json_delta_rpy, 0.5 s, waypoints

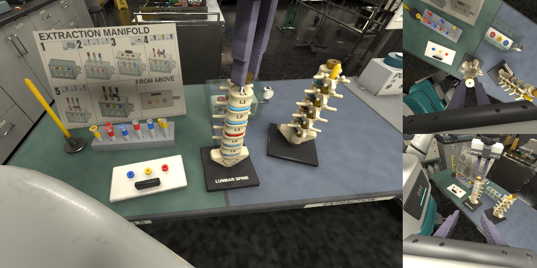R 324 -144 344, 19 69 -70, 97 -26 1, 65. L 428 121 289, 0 0 -100, 96 -29 0, 24. Base. Head 30 46. Camera 140 40 442, 60 35 -72, 50 -87 0

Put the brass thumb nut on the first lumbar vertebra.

{"right": {"position": {"x": 0.9, "y": 0.9, "z": -0.2}, "rotation": {"roll": 0.1, "pitch": -0.1, "yaw": -0.1}}, "left": {"position": {"x": 0.1, "y": 1.3, "z": -10.0}, "grip": 0.00}, "base": {"forward": 0.0, "left": -0.1, "turn_left": 0.0}, "head": {"pan": -0.5, "tilt": 0.0}}
